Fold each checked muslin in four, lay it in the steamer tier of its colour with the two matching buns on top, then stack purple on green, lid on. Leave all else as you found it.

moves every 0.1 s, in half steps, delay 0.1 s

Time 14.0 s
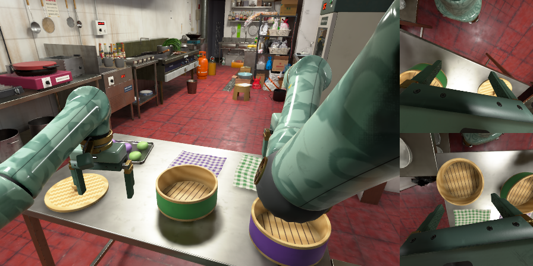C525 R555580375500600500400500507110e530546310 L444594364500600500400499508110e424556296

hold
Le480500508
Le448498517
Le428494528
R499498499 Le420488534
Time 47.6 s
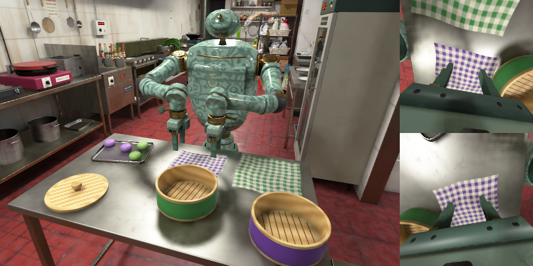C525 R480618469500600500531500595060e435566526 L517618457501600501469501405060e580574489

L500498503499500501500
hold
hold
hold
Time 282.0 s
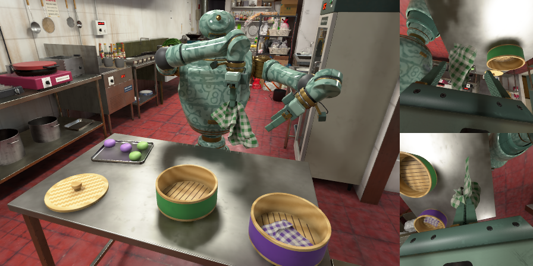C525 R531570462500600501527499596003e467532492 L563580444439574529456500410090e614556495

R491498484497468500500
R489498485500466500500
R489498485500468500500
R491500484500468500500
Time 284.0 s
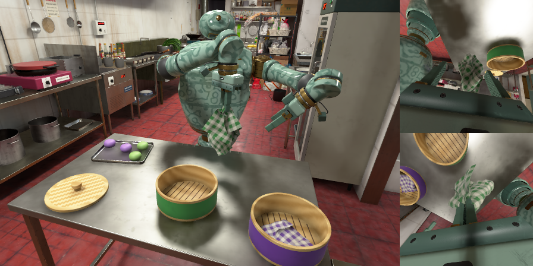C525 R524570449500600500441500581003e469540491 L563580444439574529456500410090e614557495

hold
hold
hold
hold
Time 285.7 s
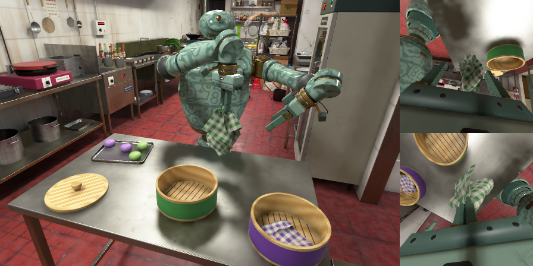C525 R524570449500600500443500582003e469540490 L563580444439574529456500410090e614557495

R501498504500518500500
R501498504500520500500
R501498504500524500500
R501498504500528500500
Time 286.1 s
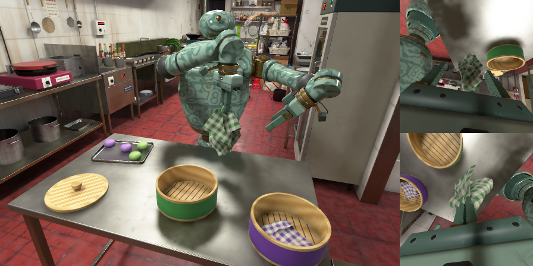C525 R524570449500600500456500590003e468538491 L563580444439574529456500410090e614557495

R501498504500532500500
R501498504500532500500
R501498504500532500500
R500500506500534500500
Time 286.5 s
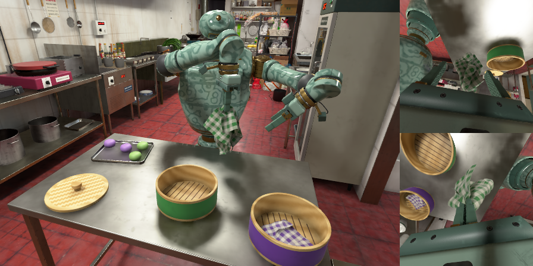C525 R524570450500600499475501597003e468537491 L563580444439574529456500410090e614557495

R500500506501534499500
R501498504501534499500
R501498504500534500500
R503498506500534500500
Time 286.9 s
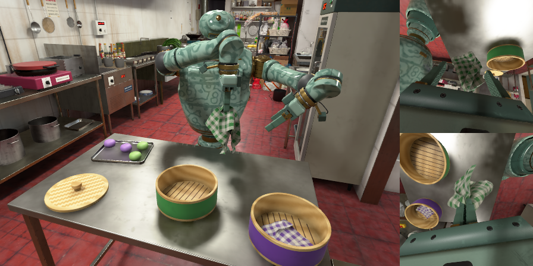C525 R524570451500600500504500600003e466534491 L562580444439574529456500410090e614557495

R503498506500532500500
R501498504500532500500
R500500506500532500500
R500500506500534500500
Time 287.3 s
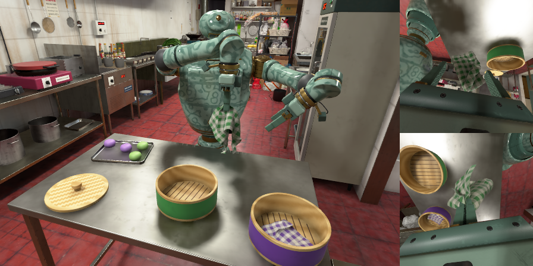C525 R525570452500600500529500596003e466532492 L563580444439574529456500410090e614557495

R501498504500534500500
R501498504500532500500
R503498506501532499500
R500498506501532499500
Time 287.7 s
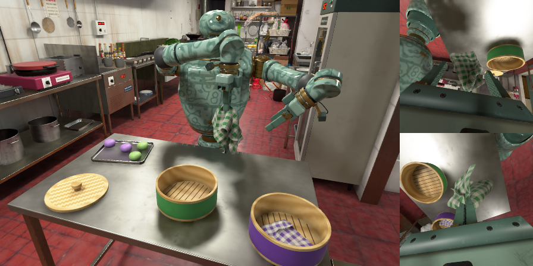C525 R525570452500600500552500586003e465530492 L563580444439574529456500410090e614557495

R501498504500532500500
R501500504501530501500
R503500506500526500500
R501498504500522500500
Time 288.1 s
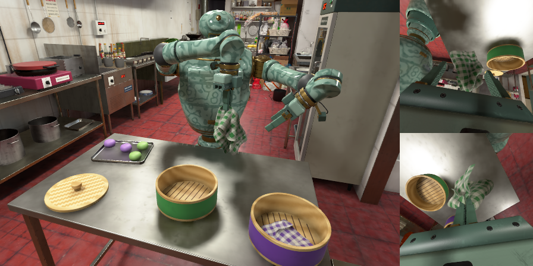C525 R525570453500600500570500571003e465527493 L563580444439574529456500410090e614557495

R500498503500520500500
R500498503500516500500
R500498503500512500500
R500498503500508500500
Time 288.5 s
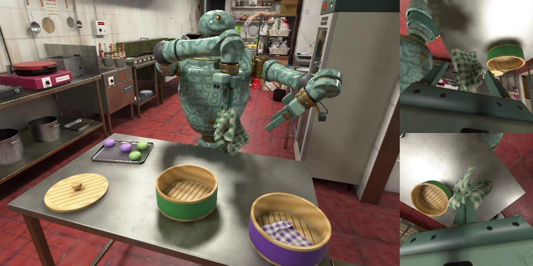C525 R525570453500600500579500561003e465526493 L563580444439574529456500410090e614557495

hold
hold
hold
hold
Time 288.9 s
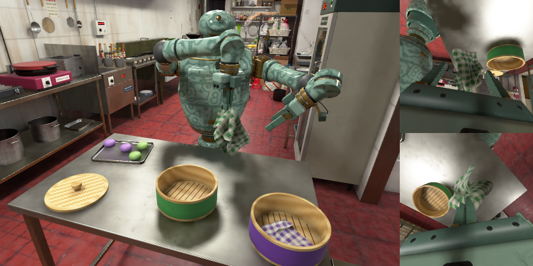C525 R526570454500600500581500559003e465526493 L563580444439574529456500410090e614557495

hold
L489508512508490500500
L480516523517482501500
L475520528520476501500
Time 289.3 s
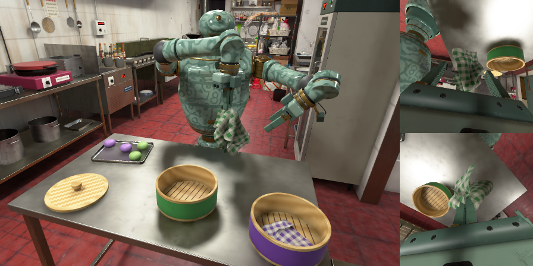C525 R526570454500600500581500559003e465526493 L560582446437572530463506407090e616559497

L473522530521474502500
L473524533521474502500
L472524531524474503500
L472524531524472503500
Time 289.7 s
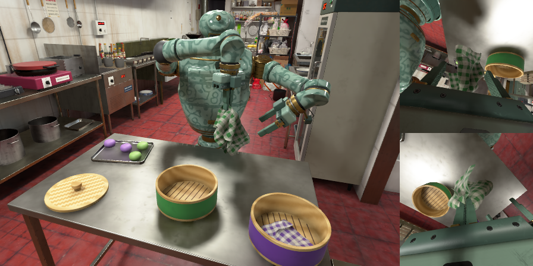C525 R526570454500600500581500559003e465526493 L554587452430566528482521404090e622566502

L472524531521474502500
L475522526517480501500
L476520519513486502500
L475518514507492502500
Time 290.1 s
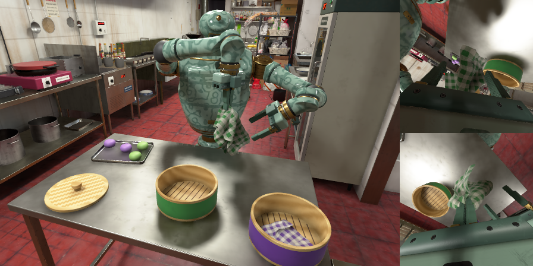C525 R526570454500600500581500559003e465526493 L548592457425562524497533406090e625571506

L478516512
L478516509
L477518510
L478518509
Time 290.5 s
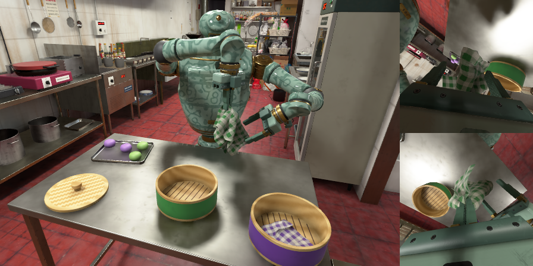C525 R526570454500600500581500559003e465526493 L543596459425561524498534406090e624574506

L480516508
L488508505
hold
hold
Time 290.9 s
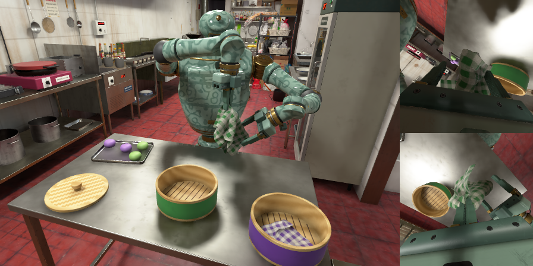C525 R526570454500600500581500559003e465526493 L541598460425561524498534406090e623575506

L499500499500500500478
L499502496500500500460
L500502494500500500476
L500500494500500500482
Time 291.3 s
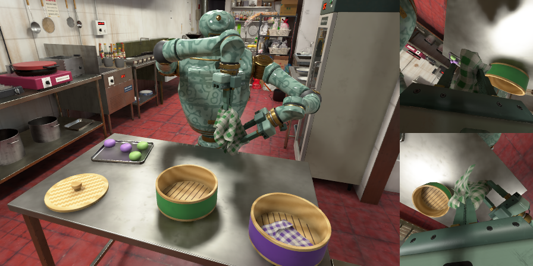C525 R526570454500600500581500559003e465526493 L541599459425561524498535406048e622575505

L499500496
L500500497500500500490
L500500497500500500490
L499500499499500499490
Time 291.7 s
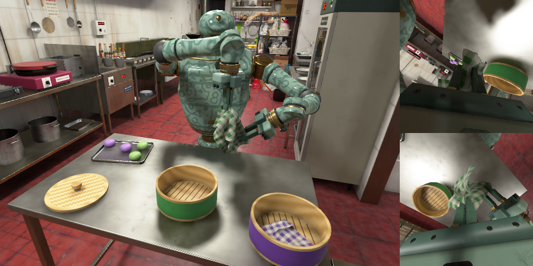C525 R526570454500600500581500559003e465526493 L541599458425561525498535406022e622575505

L499500499499500499490
L500500500500500500494
L500500500500500500494
hold
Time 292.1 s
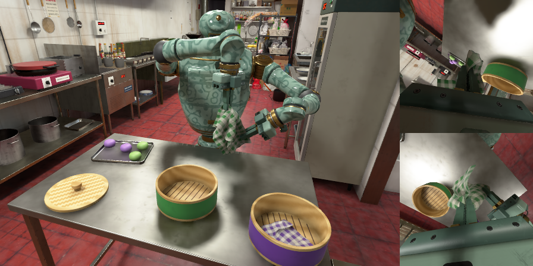C525 R526570454500600500581500559003e465526493 L541599458425562524498534406002e621575505

L500498500499500501495
hold
L500498503500500500500
hold
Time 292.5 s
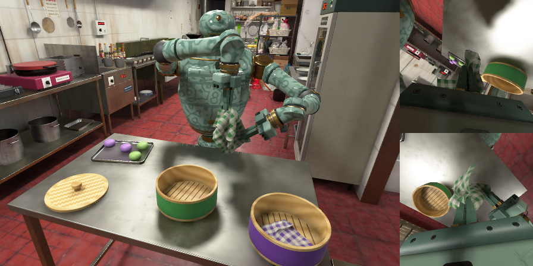C525 R526570454500600500581500559003e465526493 L541599458425561524498534406002e621575505

hold
hold
L500500500
hold
hold
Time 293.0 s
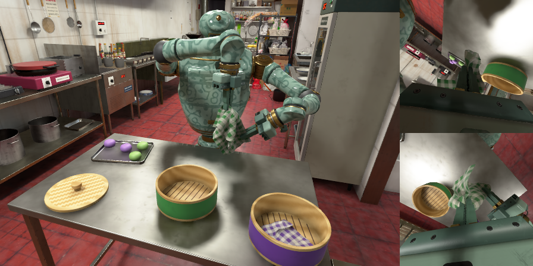C525 R526570454500600500581500559003e465526493 L541599458425561524498534406002e621575505

hold
R489508499500492500500 L503498494495504491500
R477520499500484500500 L506496486490510482500
R470526497500480500500 L507496481486512475500
R468526497500478500500 L508498476484512471500
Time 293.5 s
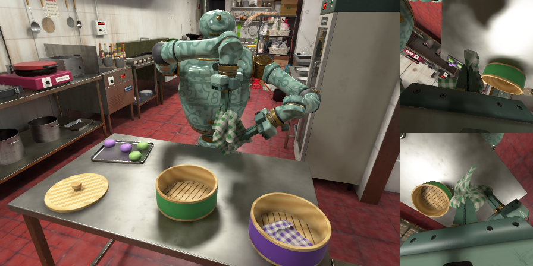C525 R522573453500600500576500565003e461529492 L542599456432569524496530405002e619571501

R469528498500478500500 L510496478484512471500
R469528498500478500500 L511496476483514472500
R470530497500478500500 L508496476483514472500
R473530497500478500500 L505496476483514472500
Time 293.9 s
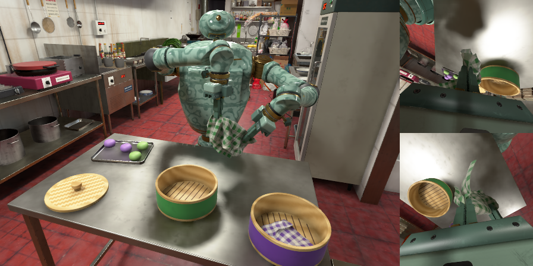C525 R516579452500600500564500577003e454535491 L544598450450584521492519402002e612564496

R476530497500478500500 L504498478483512472500
R479528498500476500500 L504498480484512474500
R482528498500476500500 L502500482484514474500
R483530496500478500500 L501500480483514472500
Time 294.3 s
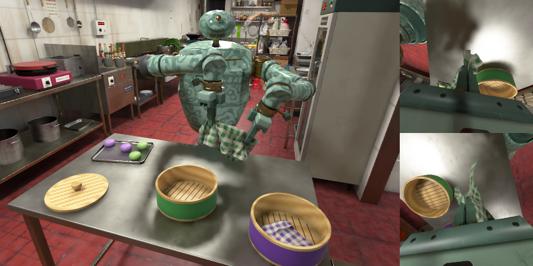C525 R511586451500600500549500587003e449541490 L545598445470594514485510402002e605558492

R483532496499478501500 L501500477483514472500
R483530496499478501500e489536499 L500500479483512472500
R486528496500480500500 L499498482484512474500
R487524498500482500500 L501498483487510477500
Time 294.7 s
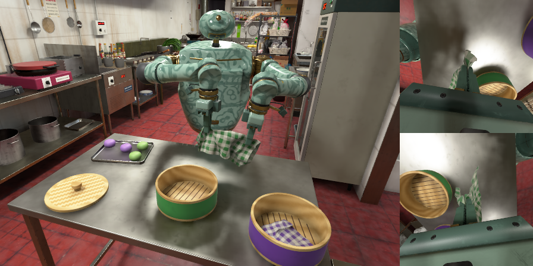C525 R507593450500600500534500594003e447548490 L544598441492600505477502403002e598554490

R492514500500488500500 L502498490492506488500
L500500500497502497500
hold
hold
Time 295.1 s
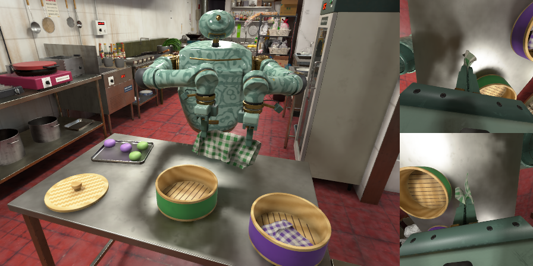C525 R506596450500600500527500596003e446550490 L545598439500600500473500404002e596554489

hold
hold
L500498500
hold
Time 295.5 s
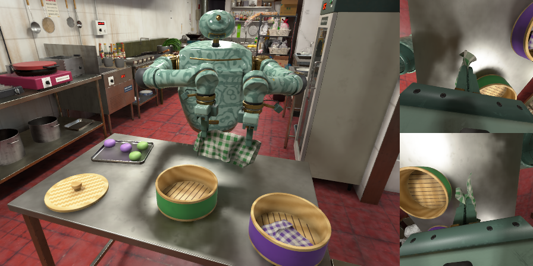C525 R506596450500600500527500596003e446550490 L545598439500600500473500404002e596554489

hold
R500520500491500502500 L500514500493502501500
R500544500484500503500 L500532500484502503500
R498560504478502506500 L503546506478500506500
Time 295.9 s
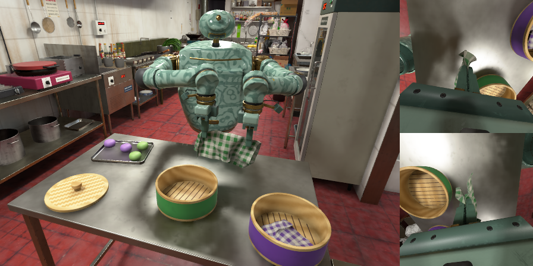C525 R506599450499600496527504596003e445553491 L544601439499600497472497404002e598557490

R501566513474502507500 L506554513476500509500
R506562527474500507500 L510554526476500509500
R512556540477500507500 L512554540476500509500
R515548549481500506500 L513548550480500505500
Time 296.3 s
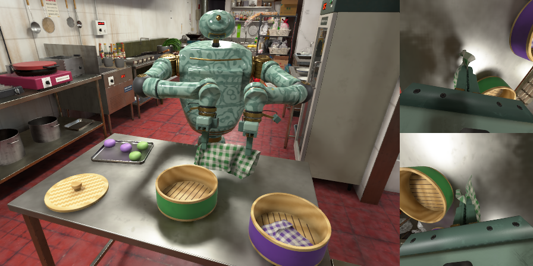C525 R507613454494597478527523593003e442561492 L546612442494597478473478406002e611568496

R514544555486500505500 L516544556486500505500
R514542557488500505500 L516540559488500505500
R517540560490500504500 L517540560490500504500
R517534555490500504500 L517536555490500501500
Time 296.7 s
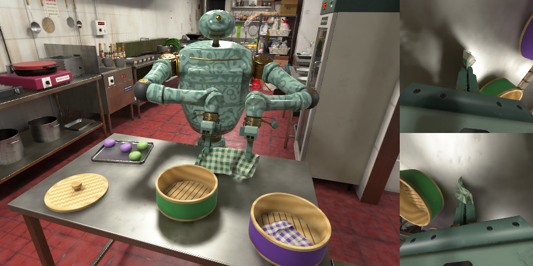C525 R510623465491594467526534590003e443565492 L549622454490594467475466410002e621575504

R514534552490500504500 L514534552489502502500
R513532547490500504500e523524501 L512532549490502504500
R512532546490500504500 L512530546490500504500
R511528542490500504500 L512528540490498504500
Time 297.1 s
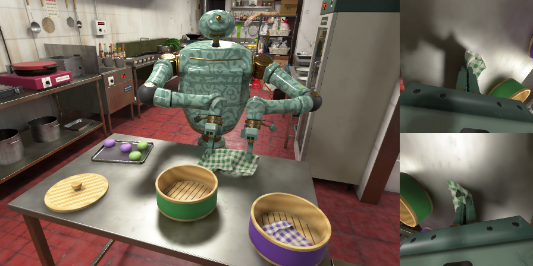C525 R513630476489591460525542587003e448570492 L552629465488591460475458413002e628580512

R510524534491500502500 L511524533491500502500
R508514520 L506514522
R501504507499500501500
hold
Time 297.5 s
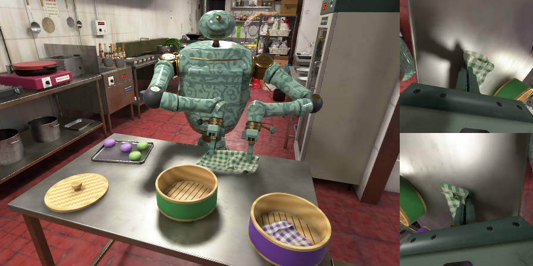C525 R515634482487588455525547585003e452572493 L554633471487588455475453415002e631583516

hold
hold
R500498500500498500519 L501500499497498500520
R500498503 L501500501
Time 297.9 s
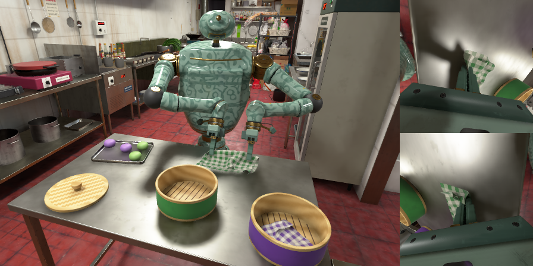C525 R515634482487588455524547585014e452572493 L554634471487588455476453415014e631583516

R503500519504500499500 L505500517503500497500
R509500537509500498500 L510500534509500498500
R515498549511500498500 L515498546513500496500
R515490549516500497500 L516492550514500495500
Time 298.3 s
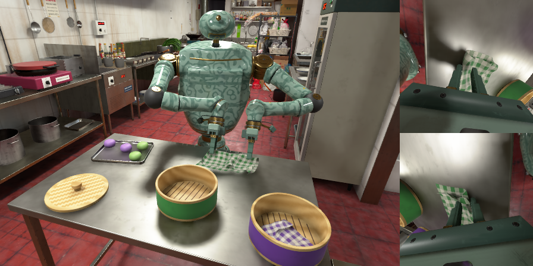C525 R517634489489591460525542587022e453571492 L556634477489591460475458413022e632582518

R510466534523500493500 L510468534523500493500
R502444511529500490538 L504444510532500490538
R488438478532500490500e452474500 L496436474533500489500
R476442449530500492500e443482506 L490442447530500492500
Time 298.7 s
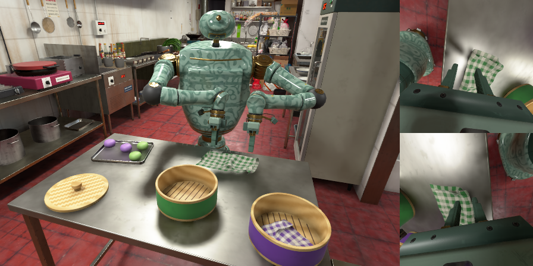C525 R517624491494597478526522594058e448566492 L557624479495597478473478406060e630573510

R467452430527500491500e447488507 L487450426527500494500
R464460422524500491500e457490506 L486458416524500494500
R469470433519500494500e474492504 L488468427519500494500
R477476451513500496500 L491478449513500496500
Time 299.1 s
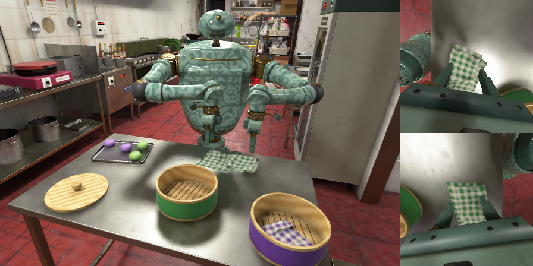C525 R510616476500600497527503596060e439564493 L555615463499600497473497404060e618565499

R488486475 L497488476
hold
L500498500
hold
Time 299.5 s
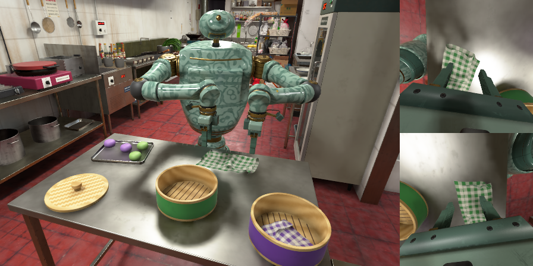C525 R509614473500600500527500596060e438563493 L554614460500600499473499404060e616564498

R496500501 L499500501500498500506
R478496509 L496500504501488499500
R457494515 L490502509501476499500
R429490523 L484500512499468499500
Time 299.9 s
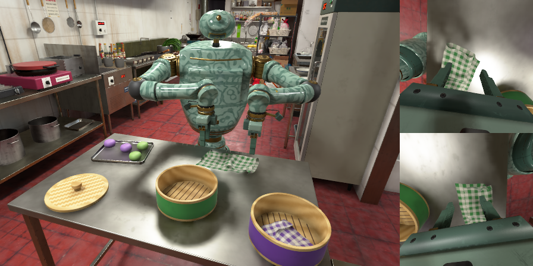C525 R504613474500600499527501596060e433562494 L553614460500600500482500402066e615563497

R409488528 L484500512499466499500
R401486531 L484500512500464500500
R399486532e407494555 L485502513500464500500
R399486532e413496562 L485502513500464500500
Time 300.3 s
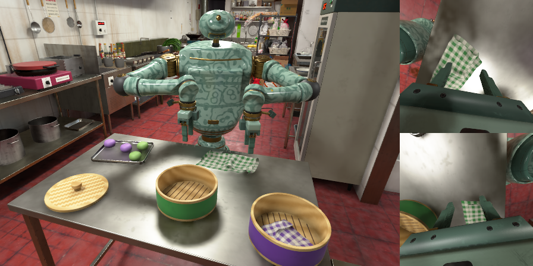C525 R486611479500600499527501596060e419561501 L550615463501600500505500400066e614562496

R399486532e414492569 L484500512500464500500
R398486533e423488575 L482500513500466500500
R398486533 L482502513500466500500
R398486533 L484502512500464500500
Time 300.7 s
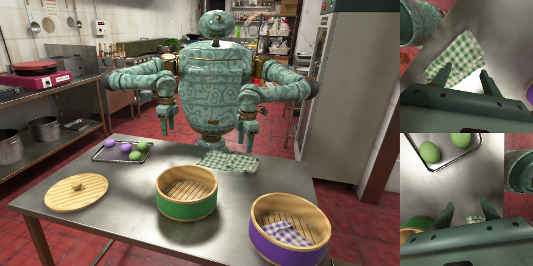C525 R461608486500600499527501596060e396558521 L546615465501600500535500406066e612560495

R402488532 L485502513500464500500
R421490523 L485500513500464500500
R443492517 L484500512500464500500
R470496511 L484502512500464500500
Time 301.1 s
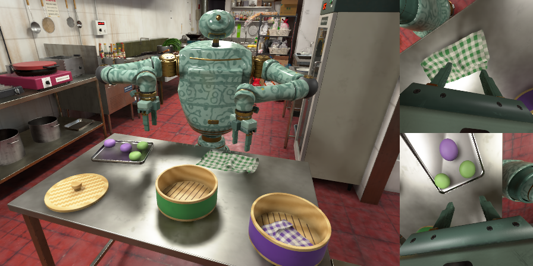C525 R444605491500600499527500596060e386555537 L542616468500600500559500420066e610557494

L485502513500464500500
L484502512500464500500
L485502511500464500500
L484500512500466500500
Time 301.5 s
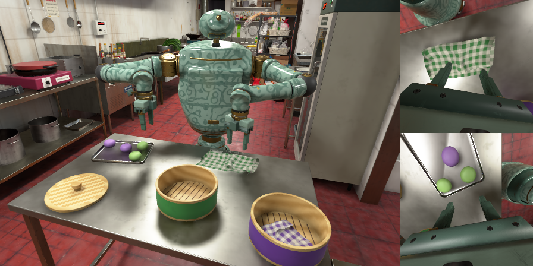C525 R443605492500600500527500596060e386555538 L539616470500600500577500436066e608556493

L485500513500466500500
R500498500 L487500512500468500500e487498495
L487500509500472500500
L493500507500484500500
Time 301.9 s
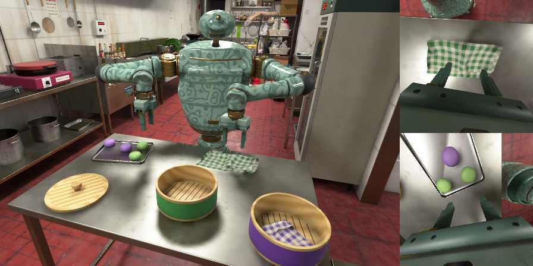C525 R443605492500600500527500596060e386555538 L535617473500600500591500460066e605554492

hold
hold
hold
L494506497500498500497
L484516488500492500497
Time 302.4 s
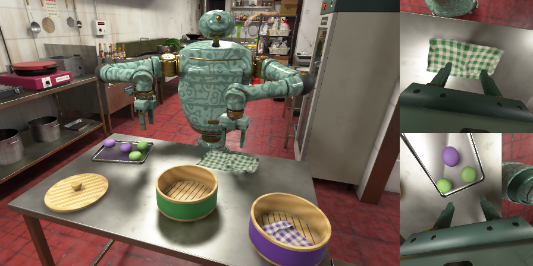C525 R443605492500600500527500596060e386555538 L535617473500600500592500462066e604554491

L477534483500490500500
L477554483500490500500
L484562488499494501500
L492556494
